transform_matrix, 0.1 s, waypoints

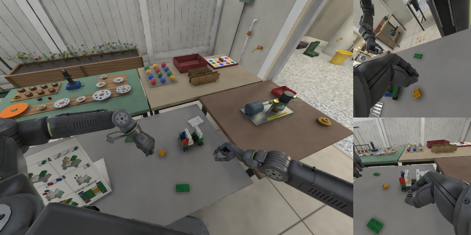R 388 -111 927, -19 68 -71, 97 26 0, 5, tips 13 26 105, 13 50 106, 6 37 55, -9 36 48, -18 35 44. L 360 189 902, 1 0 -100, 34 94 0, 0, tips 13 -35 104, 20 -42 105, 5 -42 105, -8 -34 51, -18 -34 47. Base. Head 10 48. Camera 131 15 1430, 66 11 -75, 17 -98 0
right matrix: -0.181 0.966 -0.187 0.388 0.683 0.260 0.683 -0.111 0.708 -0.004 -0.706 0.927; gripper: 0.005; thumb: 0.013 0.026 0.105; index: 0.013 0.050 0.106; middle: 0.006 0.037 0.055; ring: -0.009 0.036 0.048; little: -0.018 0.035 0.044
left matrix: -0.939 0.343 0.006 0.360 0.343 0.939 -0.002 0.189 -0.006 0.000 -1.000 0.902; gripper: 0.000; thumb: 0.013 -0.035 0.104; index: 0.020 -0.042 0.105; middle: 0.005 -0.042 0.105; ring: -0.008 -0.034 0.051; little: -0.018 -0.034 0.047
base: 0.000 0.000 0.000
head: 0.174 0.839

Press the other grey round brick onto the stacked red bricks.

right matrix: -0.181 0.966 -0.187 0.388 0.682 0.260 0.683 -0.112 0.708 -0.004 -0.706 0.927; gripper: 0.000; thumb: 0.014 0.034 0.103; index: 0.014 0.041 0.104; middle: 0.006 0.037 0.054; little: -0.018 0.034 0.044
left matrix: -0.939 0.343 0.006 0.360 0.343 0.939 -0.001 0.188 -0.006 0.001 -1.000 0.901; thumb: 0.013 -0.039 0.103; index: 0.019 -0.040 0.105; middle: 0.005 -0.040 0.105; ring: -0.009 -0.035 0.052; little: -0.018 -0.033 0.047
base: 0.056 0.001 0.002
head: 0.174 0.828
